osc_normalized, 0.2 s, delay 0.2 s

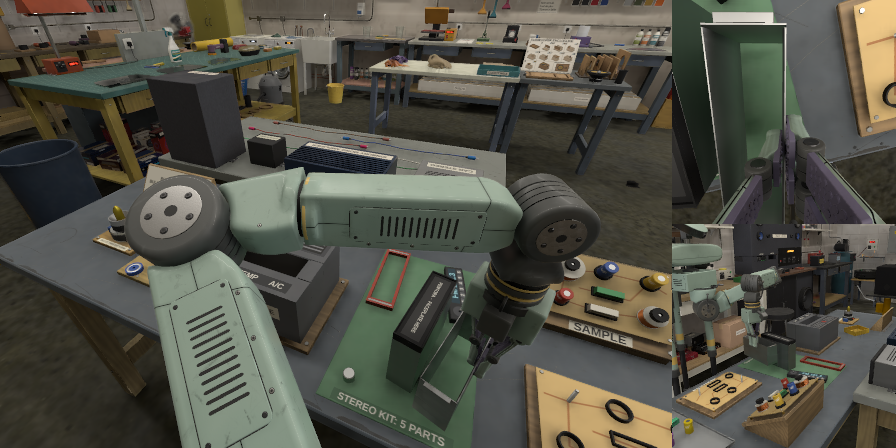R 557 -86 123, 1 0 -100, -37 -93 0, 2. Base. Camera 239 28 545, 78 26 -58, 32 -95 0

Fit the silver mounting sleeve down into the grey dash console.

[0.000, 0.000, 0.049, 0.000, 0.000, 0.000, 1.00, 0.000, 0.000, 0.000]
